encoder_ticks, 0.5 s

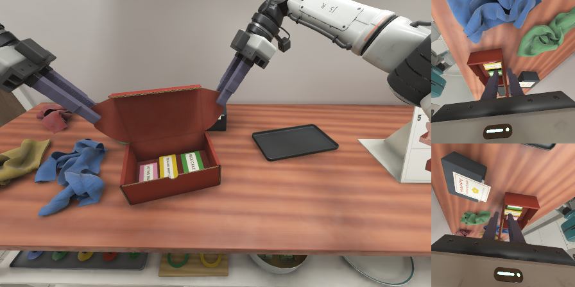R joints 106 33 -89 55 -54 91 -62, 583 -160 179, 0 54 -84, -100 1 0, 26. L joints 106 31 -89 53 -54 92 -63, 584 151 179, -2 -54 -84, 100 -1 -2, 26. Torso joints 255. Base. Camera 152 -24 394, 74 -21 -64, -28 -96 0
3252,2427,1038,2679,1428,3085,1343,26,3249,2403,1039,2653,1431,3096,1334,26,255,0,0,2048

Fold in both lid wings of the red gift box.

3249,2433,1036,2700,1425,3068,1367,0,3247,2409,1039,2678,1428,3077,1356,0,255,0,0,2048
